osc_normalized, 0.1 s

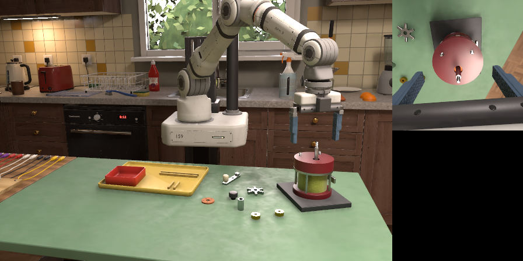R 567 419 174, 0 0 -100, -34 94 0, 110. Base. Camera 1568 271 438, -96 -17 -24, -17 99 -2

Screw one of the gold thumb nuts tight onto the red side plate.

[0.050, -0.030, 0.075, 0.012, -0.004, 0.133, -1.00, 0.000, 0.000, 0.000]
